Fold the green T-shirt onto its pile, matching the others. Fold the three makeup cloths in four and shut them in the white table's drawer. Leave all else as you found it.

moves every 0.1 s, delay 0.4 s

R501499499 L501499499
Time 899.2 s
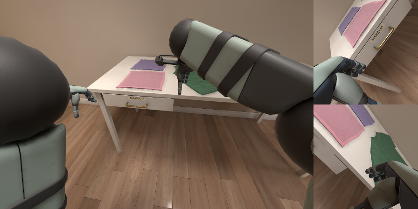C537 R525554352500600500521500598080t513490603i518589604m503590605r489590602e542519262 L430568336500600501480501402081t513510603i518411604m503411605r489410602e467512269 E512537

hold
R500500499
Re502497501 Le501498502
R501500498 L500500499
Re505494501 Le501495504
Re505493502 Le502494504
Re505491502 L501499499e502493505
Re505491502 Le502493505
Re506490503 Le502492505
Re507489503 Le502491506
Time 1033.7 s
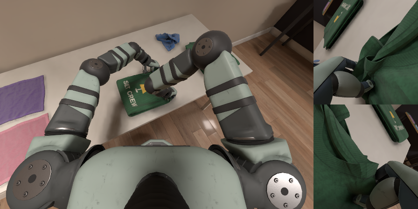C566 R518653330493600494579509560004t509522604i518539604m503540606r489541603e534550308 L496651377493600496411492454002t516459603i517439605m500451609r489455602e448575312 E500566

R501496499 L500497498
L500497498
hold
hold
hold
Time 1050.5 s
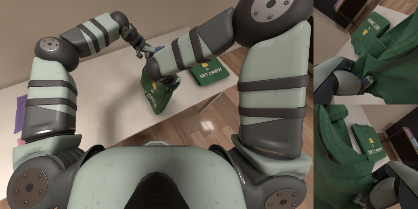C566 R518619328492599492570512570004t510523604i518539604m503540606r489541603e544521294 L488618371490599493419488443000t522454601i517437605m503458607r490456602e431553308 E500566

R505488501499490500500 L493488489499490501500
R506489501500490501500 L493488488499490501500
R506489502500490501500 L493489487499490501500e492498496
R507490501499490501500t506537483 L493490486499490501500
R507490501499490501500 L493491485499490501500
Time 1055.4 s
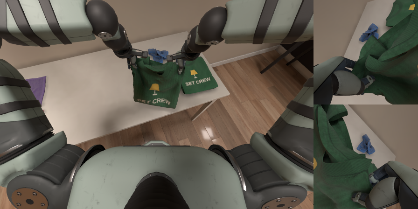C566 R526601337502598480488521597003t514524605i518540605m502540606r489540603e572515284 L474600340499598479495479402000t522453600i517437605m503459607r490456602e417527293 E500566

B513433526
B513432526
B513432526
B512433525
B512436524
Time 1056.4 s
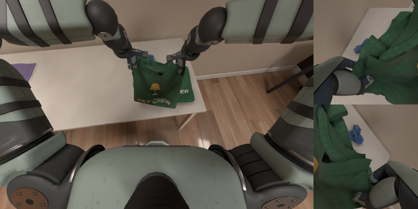C566 R526601337502598479488521597003t514524605i518540605m502540606r489539603e574515285 L474600340499598479495479402000t522453600i517437605m503459607r490456602e419527293 E500566

B508453518
B508456517
B507460515
B506465513
B505471511
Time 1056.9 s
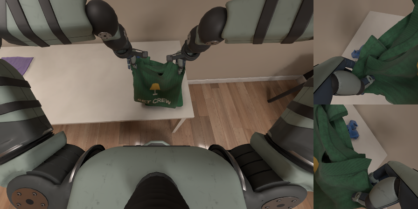C566 R526601337502598479488521597003t514524605i518540605m502539606r489539603e573515284 L474600340499598479495479402000t522453600i517437605m503459607r490456602e417527293 E500566

B504476510
B503481508
B503486505
B502492503
hold
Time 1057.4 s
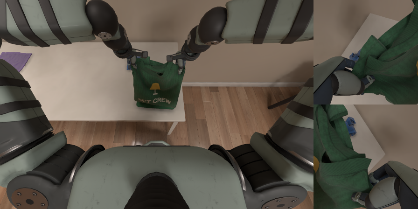C566 R525601337502598479488521597003t514524605i518540605m502539606r489539602e574515284 L474600340499598479495479402000t522453600i517437605m503459607r490456602e418527292 E500566

hold
hold
hold
hold
hold
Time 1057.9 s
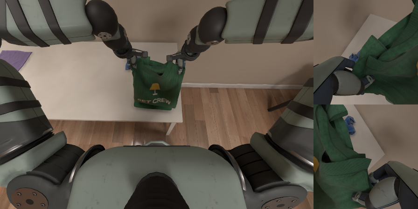C566 R526601337502598479488521597003t514524605i518540605m502539606r489539602e575515284 L474600340499598479495479402000t522453600i517437605m503459607r490456602e419527292 E500566

hold
hold
hold
hold
hold
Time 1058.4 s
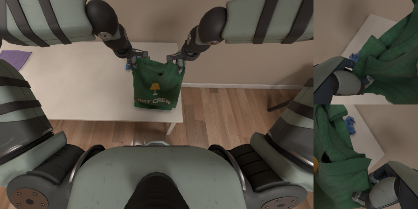C566 R526601337502598479488521597003t514524605i518540605m502539606r489539602e575515285 L474600340499598479495479402000t522453600i517437605m503459607r490456602e420527293 E500566

hold
hold
hold
hold
hold
hold
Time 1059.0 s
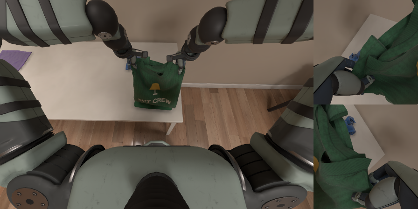C566 R526601337502598479488521597003t514524605i518540605m502539606r489539602e575515285 L474600340499598479495479402000t522453600i517437605m503459607r490456602e420527293 E500566

hold
R499500499500499500500 L499500497500499500500
R498501499 L498501494500498500500
R496503498500498500500 L496502492500497500500
R494504498500497500500 L495503491500497500500
R494505499500496500500 L495505491500496500500
R495506499500495500500 L495507493501495500500e500499499
R498508499500496500500 L497509495501496500500e503497499
R499509500500497500500 L500509497500497500500e504498501
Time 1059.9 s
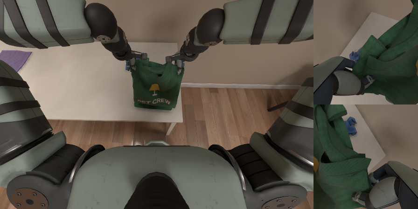C566 R524602337503598479485521597003t515524605i518540605m502539606r489539602e574515286 L473601337500598479498479402000t522453600i517437605m503459607r490456602e418527292 E500566

R500510501 L500509499
R500510502 L500509499
R500510502 L500510500500499500500
R500508502501499500500 L500510501
R500507502 L500507501
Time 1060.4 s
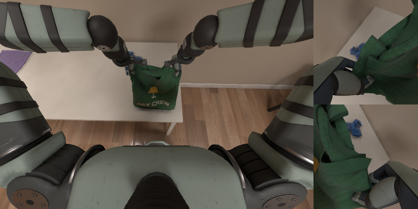C566 R523607338504598479479521595003t515524605i518540605m502539606r489539602e573518289 L471606336501598479504479402000t522453600i517437605m503459607r490456602e419526292 E500566

R500505501 L500504500
L500502500
hold
hold
hold
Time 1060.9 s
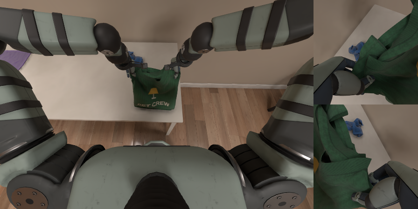C566 R523612340505598480478520595003t515524605i518540605m502539606r489539602e572520291 L471611336501598479505479402000t522453600i517437605m503459607r490456602e420528294 E500566

hold
hold
hold
L500498499
hold
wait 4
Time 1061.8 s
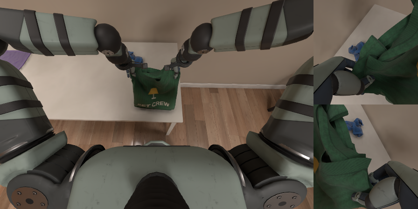C566 R523612340505598480478520595003t515524605i518540605m502539606r489539602e572520291 L471611337501598479505479402000t522453600i517437605m503459607r490456602e420529294 E500566

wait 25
R501504501 L500504501
R501508504 L501508504
R501512509 L501512508
R501515513 L501515512
R501516514 L501516514
R501514514 L501515515
R501513514 L501513515501500500500
R501512514501501501500 L500512515
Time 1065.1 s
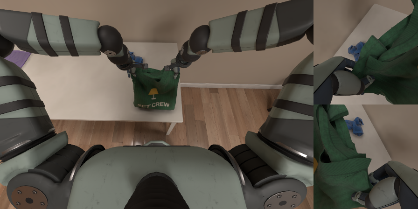C566 R523616343505598480478521595003t515524605i518540605m502539606r489539602e571524295 L472615340501598479505479402000t522453600i517437605m503459606r490456602e421532297 E500566

R501512515 L501512516501501500500
R501512515 L501512517
R501513515501501500500 L501513516501500500500
R501514515 L501514515501500500500
R501514514 L501514515
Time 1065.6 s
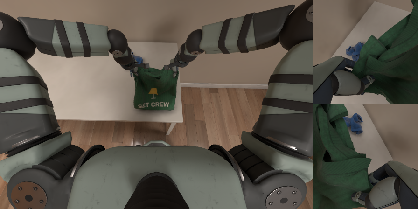C566 R524624351504598480479520596003t515524605i518540605m502539606r489539602e569530300 L472623349501598480505480402000t522453600i517437605m503459606r490456602e425537301 E500566

R501514513501500500500 L501514515501501500500
R501514513 L501514514
R501515513501501500500 L501516513
R501515512 L501516513501500500500e507519507
R501516512 L501516513
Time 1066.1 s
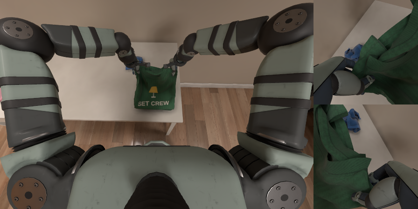C566 R524632360504598481480519596003t515524605i518540605m502539606r489539602e565538304 L473631358501598481504481402000t522453600i517437605m503459606r490456602e429544305 E500566

R501516512501500501500 L501516513501500500500
R502516512 L501515513
R502516512501501500500 L501516512501501500500
R502516511501501500500 L501517512
R501517510 L501517512501500500500
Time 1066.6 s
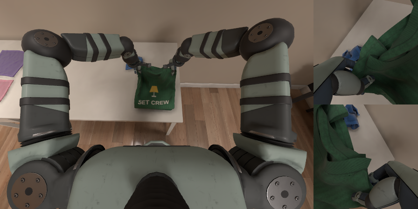C566 R524641368504598482480519596003t515524605i518540605m502539606r489539602e562546308 L473640366500598482503482402000t522453600i517437605m503459606r490456602e434552308 E500566

R501517510501501500500 L501517511501500500500
R501517510 L501517511
R501517510 L501517511501501500500
R501518510502500500500 L501517510
R501518509502501500500 L500518510502500500500
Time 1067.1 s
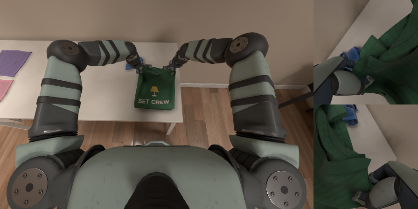C566 R525650375503598483481517597003t515524605i518540605m502539606r489539602e558556311 L474649374500599483502483401000t522453600i517437605m503459606r490456602e440561310 E500566

R502518508 L501518510502500500500
R501517507501500501500 L500517509
R501514506502500501500 L500514506501500500500
R501510503 L500510503502500500500
R500505500501501500500 L500505500
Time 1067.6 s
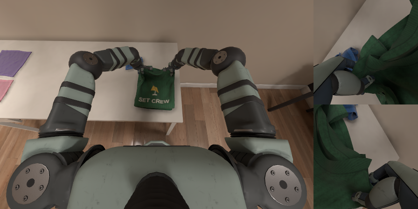C566 R526662381503599485483516597003t515524605i518540605m502539606r489539602e553568311 L474660382500599485500485401000t522453600i517437605m503459606r490456602e447572311 E500566

hold
hold
L500499498500500500500
hold
hold
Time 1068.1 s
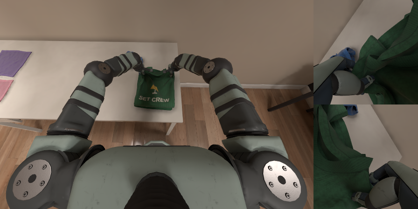C566 R526667384502599486483514598003t515524605i518540605m502539606r489539602e550575311 L474665384500599486500486401000t522453600i517437605m503459606r490456602e450577310 E500566

hold
hold
L499499497
L498499497
hold
hold
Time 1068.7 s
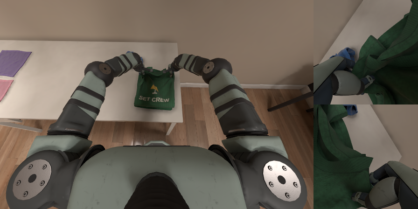C566 R526667384502599486484514598003t515524605i518540605m502539606r489539602e551575311 L475665384500599486500486401000t522453600i517437605m503459606r490456602e450578310 E500566

hold
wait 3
R500498498e501506500 Le501505500
Re502506500 L500498498e499506501
Re501505501 Le498506501
Re501504501 Le499505501
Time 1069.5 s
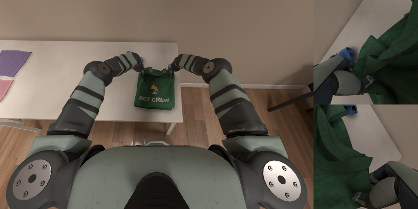C566 R526667384502599486484514598003t515524605i518540605m502539606r489539602e551575311 L474665384500599486500486401000t522453600i517437605m503459606r490456602e450577310 E500566

Re502505500 Le499505501
Re501506500 Le498506501
Re501507500 Le498507501
Re502507499 Le499508500
Re502508499 Le499509500
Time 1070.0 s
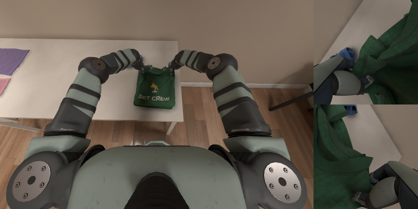C566 R526660384502599486484514598003t515524605i518540605m502539606r489539602e553569312 L474659384500599486500486401000t522453600i517437605m503459606r490456602e447572311 E500566

Re501509499 Le499510500
Re501509499 L500499499e500510499
Re500509499 Le501509499
Re500509498 Le501509499
Re499510498 Le501510499
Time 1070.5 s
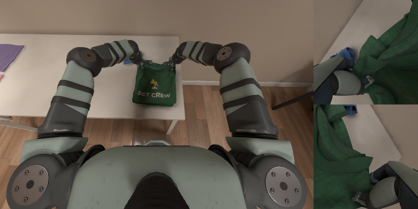C566 R526648384502599487484514598003t515524605i518540605m502539606r489539602e555559311 L474647384500599486500486401000t522453600i517437605m503459606r490456602e444563311 E500566

Re499510499 Le501510499
Re499509499 Le501509499
hold
R501500499e498507500 Le503507500
Re498507500 L500500499
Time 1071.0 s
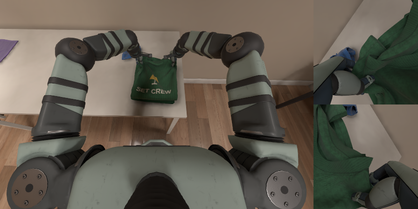C566 R526637384502599486484514598003t515524605i518540605m502539606r489539602e556552310 L474636384500599486500486401000t522453600i517437605m503459606r490456602e443556310 E500566

R500501498
hold
hold
hold
hold
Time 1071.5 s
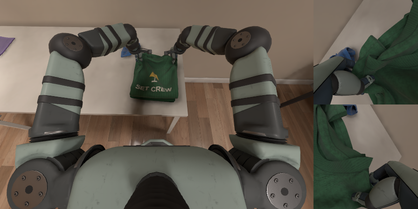C566 R526633384502599486484514598003t515524605i518540605m502539606r489539602e557549309 L474632384500599486500486401000t522453600i517437605m503459606r490456602e443553310 E500566

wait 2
L498500499
R501500499501499500500 L497501499501500500500
R502502499502499500500 L495503499502500500500
R502503499503500500500 L494504500502500499500
R502504499503500500500 L494505500502500499500
R501505499502500500500 L494505501503500500500
